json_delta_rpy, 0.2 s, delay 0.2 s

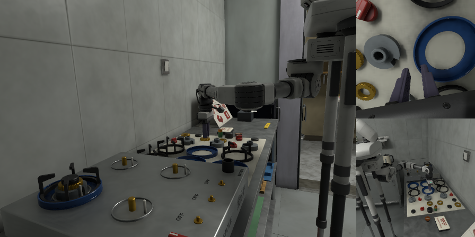R 664 46 83, 1 1 -100, 0 100 1, 21. Base. Camera 306 1103 372, 43 -89 -18, -90 -43 -5

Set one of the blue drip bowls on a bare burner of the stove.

{"arm": {"position": {"x": 0.0, "y": 0.2, "z": -18.7}, "rotation": {"roll": 0.0, "pitch": 0.1, "yaw": 0.0}, "grip": 0.00}}
